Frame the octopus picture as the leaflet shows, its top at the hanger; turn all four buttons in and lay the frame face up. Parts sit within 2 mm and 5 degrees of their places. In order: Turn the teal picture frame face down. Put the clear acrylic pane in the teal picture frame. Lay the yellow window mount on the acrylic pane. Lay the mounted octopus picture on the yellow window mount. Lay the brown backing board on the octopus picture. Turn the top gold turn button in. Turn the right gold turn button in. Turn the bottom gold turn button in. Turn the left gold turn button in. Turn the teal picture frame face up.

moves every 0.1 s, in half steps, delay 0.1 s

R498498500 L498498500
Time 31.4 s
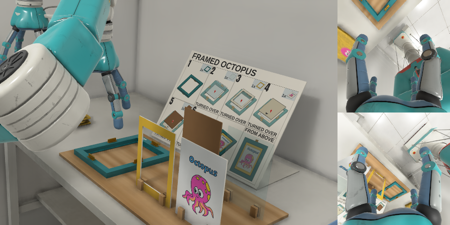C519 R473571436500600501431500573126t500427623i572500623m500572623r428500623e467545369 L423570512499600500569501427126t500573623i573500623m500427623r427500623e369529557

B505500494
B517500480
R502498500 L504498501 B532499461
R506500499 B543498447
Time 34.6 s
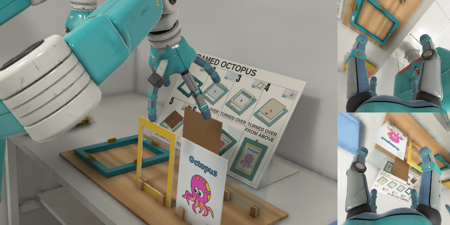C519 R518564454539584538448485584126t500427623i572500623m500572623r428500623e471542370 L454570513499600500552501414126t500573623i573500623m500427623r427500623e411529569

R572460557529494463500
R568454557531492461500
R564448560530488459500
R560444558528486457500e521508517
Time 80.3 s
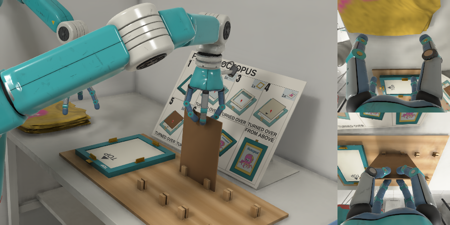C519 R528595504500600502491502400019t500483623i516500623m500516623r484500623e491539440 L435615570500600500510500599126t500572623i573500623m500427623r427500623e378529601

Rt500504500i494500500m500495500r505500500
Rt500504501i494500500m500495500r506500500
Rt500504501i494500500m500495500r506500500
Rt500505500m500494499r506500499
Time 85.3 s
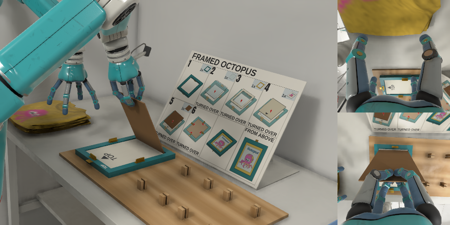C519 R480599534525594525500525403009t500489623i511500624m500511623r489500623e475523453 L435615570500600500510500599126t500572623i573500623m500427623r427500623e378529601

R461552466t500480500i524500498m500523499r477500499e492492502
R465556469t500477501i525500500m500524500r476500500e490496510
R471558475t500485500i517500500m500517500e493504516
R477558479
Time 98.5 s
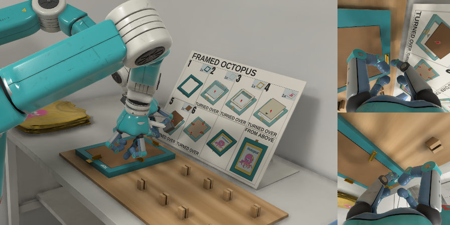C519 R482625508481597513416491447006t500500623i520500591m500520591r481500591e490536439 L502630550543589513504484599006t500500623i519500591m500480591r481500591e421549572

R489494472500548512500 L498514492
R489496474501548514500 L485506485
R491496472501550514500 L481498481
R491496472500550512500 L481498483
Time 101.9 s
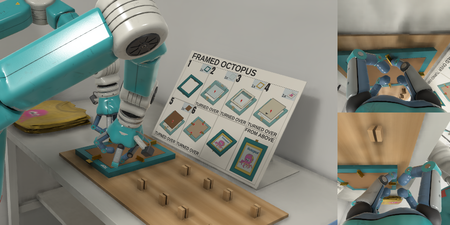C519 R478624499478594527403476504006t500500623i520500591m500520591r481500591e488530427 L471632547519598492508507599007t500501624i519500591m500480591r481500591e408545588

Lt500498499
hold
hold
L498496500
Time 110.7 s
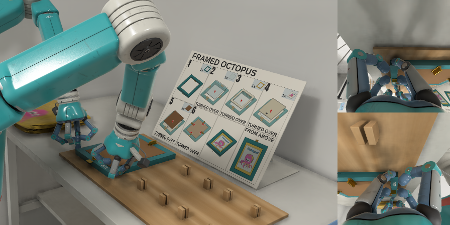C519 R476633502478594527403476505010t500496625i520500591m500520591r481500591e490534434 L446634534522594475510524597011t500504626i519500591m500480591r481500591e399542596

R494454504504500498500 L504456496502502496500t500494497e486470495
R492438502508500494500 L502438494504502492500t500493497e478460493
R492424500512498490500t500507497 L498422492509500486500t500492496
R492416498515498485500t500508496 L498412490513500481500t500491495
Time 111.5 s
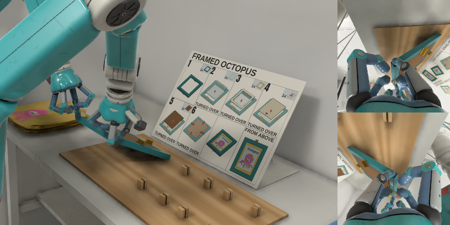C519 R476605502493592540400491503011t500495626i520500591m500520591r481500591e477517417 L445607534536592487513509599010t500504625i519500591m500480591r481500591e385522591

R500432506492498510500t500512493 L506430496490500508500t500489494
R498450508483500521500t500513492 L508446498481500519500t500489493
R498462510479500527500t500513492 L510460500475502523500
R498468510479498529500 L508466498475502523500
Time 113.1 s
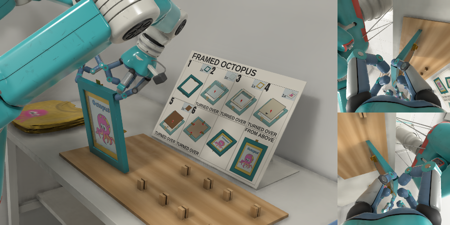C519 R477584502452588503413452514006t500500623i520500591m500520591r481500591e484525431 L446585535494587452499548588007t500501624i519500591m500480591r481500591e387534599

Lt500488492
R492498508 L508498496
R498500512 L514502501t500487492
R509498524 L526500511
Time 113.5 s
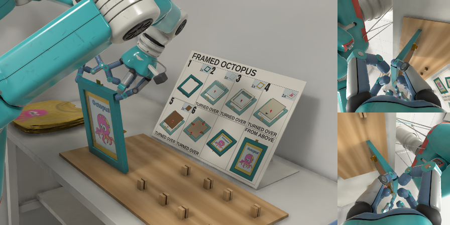C519 R478584503452588503413452513006t500501623i520500591m500520591r481500591e484526432 L447586536495587452499548588005t500499622i519500591m500480591r481500591e388534599

R519496535 L535496519
R526496543t500511492 L543496524t500491494
R530496545502500500500 L547496526t500492494
R536500551504500498500e500522554 L553500532502500496500t500492495
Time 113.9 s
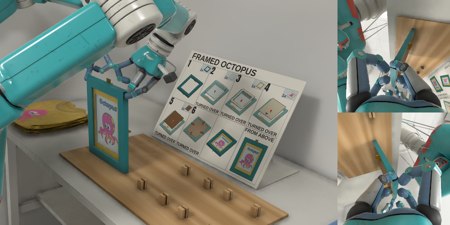C519 R485584508452588503413452514006t500500623i520500591m500520591r481500591e486529440 L454586542494587451499549587003t500497622i519500591m500480591r481500591e392537598

R540504554508500496500e498524556 L557504536504500492500t500493495
R544510558516500489500 L562510540509498484500t500494496
R546518560521498481500 L562518542515498477500t500494496
R546524560523498477500 L562526540519500473500t500495497
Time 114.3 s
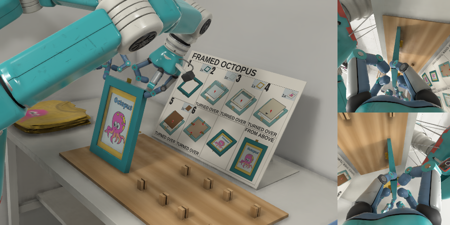C519 R499587520460591511409459510005t500501622i520500591m500520591r481500591e486535450 L467588554503591458503542591003t500497621i519500591m500480591r481500591e396539596

R544534558523498477500 L562534538521500473500t500496497
R542546554525498477500 L561546534523500473500t500496498
R536556549525498475500 L553556528523502471500t500497498
R519570535523500475500t500508495 L537570515521502473500
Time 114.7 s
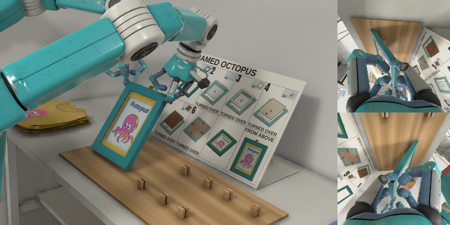C519 R511597530478594526403476505003t500503621i520500591m500520591r481500591e487540453 L480598565521594474509524597007t500501624i519500591m500480591r481500591e398542596

R505578522521500479500t500507496 L520578503517502475500t500493496
R492580508516498487500 L508578492511502484500t500491495
R486576503e510518498 L499572486504500492500t500490494e510516500
R484566499t500507496 L495562484t500489494
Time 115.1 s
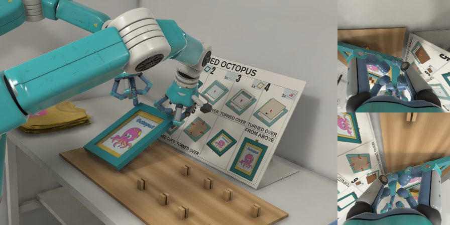C519 R513612533488593535401486503004t500502622i520500591m500520591r481500591e491544450 L482614566531594483512514598010t500504625i519500591m500480591r481500591e399546598

R482554499502500500500 L493554484t500488493
R484546501t500506496 L497544484t500487493
R486538503t500506496 L499534486t500488492
R488530504t500506496 L500530488t500487492
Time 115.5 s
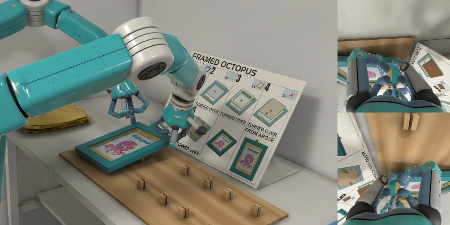C519 R511625531488593535401486503005t500501623i520500591m500520591r481500591e492548450 L481627565531594484511514598008t500502625i519500591m500480591r481500591e401550598

R488524504 L502524488
R490520504 L504516488
R490514506 L504510488
L502506488t500489493
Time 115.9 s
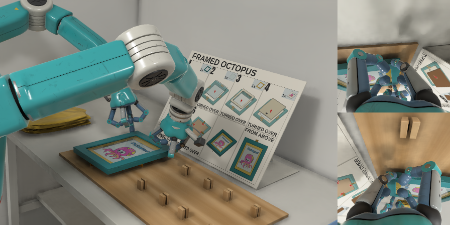C519 R511630531489593535401486503006t500500623i520500591m500520591r481500591e493550451 L481631565531594484511514598006t500499623i519500591m500480591r481500591e402552598

Rt500507496 L502504488
R492500502 L498504492
R496502498 L494506496t500491494
R500502494 L490506500
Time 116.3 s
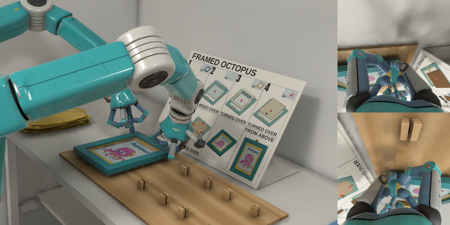C519 R511631531489593536401487503005t500501623i520500591m500520591r481500591e493550450 L480632566532593483511514598003t500496621i519500591m500480591r481500591e401552599

R504498490t500505497 L490500502t500495496
R504484492 L492484504t500498498
R504470494t500497502 L492468504t500506504
R504452490t500494503 L490452504t500509506
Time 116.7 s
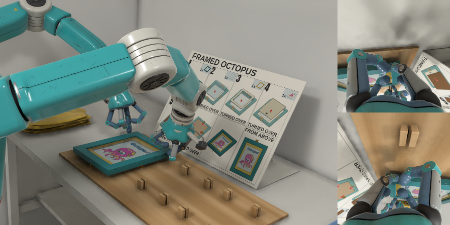C519 R513628530488593536401486503000t500506620i520500591m500520591r481500591e493549449 L479630566532593483512514598000t500491617i519500591m500480591r481500591e399551600

R503440484t500494503 L486440507t500509506
R505432478t500496502 L478432509
R507428470 L468428511
R507426466 L466426513
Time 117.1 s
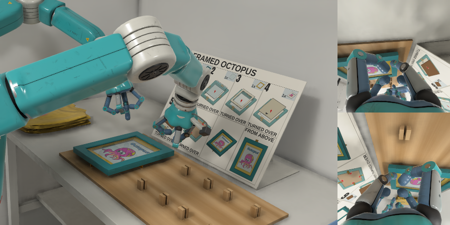C519 R514615525488593536401486503006t500500623i520500591m500520591r481500591e492542442 L474616569532593483512514598006t500500623i519500591m500480591r481500591e392544602

R507428466 L466428513
R505440472 L470440509
R503454480 L478454507
R502474488 L488474504
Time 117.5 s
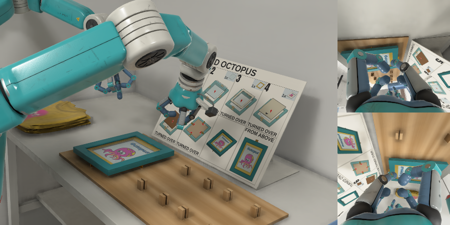C519 R515603519488593536401486503006t500500623i520500591m500520591r481500591e491536436 L469604571532593483512514598006t500500623i519500591m500480591r481500591e384539604

hold
hold
R500496500
hold
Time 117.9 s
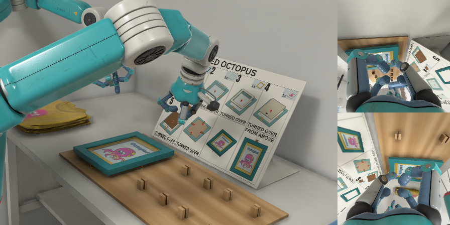C519 R516601518488593536401486503006t500500623i520500591m500520591r481500591e491536435 L468602571532593483512514598006t500500623i519500591m500480591r481500591e384538604

hold
hold
hold
L498496498
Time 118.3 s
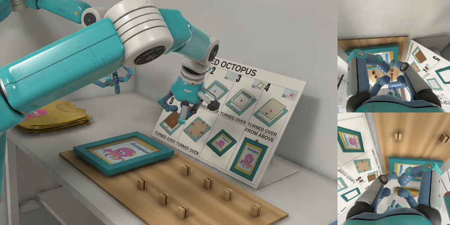C519 R516601518488593536401486503006t500500623i520500591m500520591r481500591e491536435 L468602571532593483512514598006t500500623i519500591m500480591r481500591e384538604

hold
hold
hold
hold
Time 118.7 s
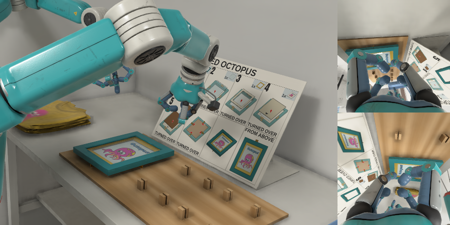C519 R516601518488593536401486503006t500500623i520500591m500520591r481500591e491536435 L468602571532593483512514598006t500500623i519500591m500480591r481500591e384538604

done
